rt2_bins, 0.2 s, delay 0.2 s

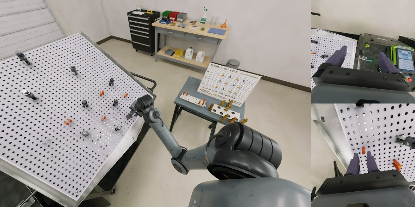R 518 -319 1013, 51 2 -86, 86 2 51, 24. L 384 261 1338, 0 0 -100, 0 100 0, 94. Base. Head -60 52. Camera 198 -64 1611, 31 -53 -79, -86 -51 0

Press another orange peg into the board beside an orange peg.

0 117 89 124 120 140 121 189 128 128 128 128 128 128 0 128 128 128 128 128
